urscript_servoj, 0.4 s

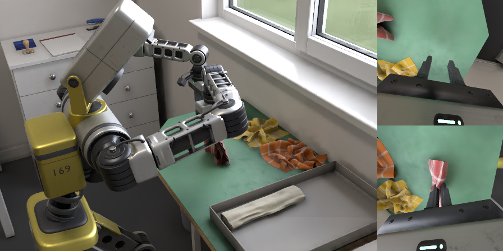R joints 100 5 -95 80 101 -88 -16, 445 39 106, 0 0 -100, -100 1 0, 7. L joints 107 44 -110 88 103 -83 40, 499 243 92, 0 0 -100, 1 100 0, 40. Torso joints 296. Base. Camera -151 -1078 875, 35 79 -50, 90 -44 -5
servoj([1.7530, 0.0952, -1.6618, 1.3907, 1.7586, -1.5332, -0.2759]) # right
rq_move(239) # right
servoj([1.8752, 0.7653, -1.9201, 1.5272, 1.7967, -1.4472, 0.7040]) # left
rq_move(163) # left
set_torso([0.296])
set_base([0.000, 0.000, 0.0000])

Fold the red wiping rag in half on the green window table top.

servoj([1.7630, 0.1309, -1.7053, 1.5766, 1.6935, -1.4527, -0.1300]) # right
servoj([1.8731, 0.7658, -1.9210, 1.5281, 1.7950, -1.4442, 0.7044]) # left
set_torso([0.297])
set_base([0.000, 0.000, -0.0003])
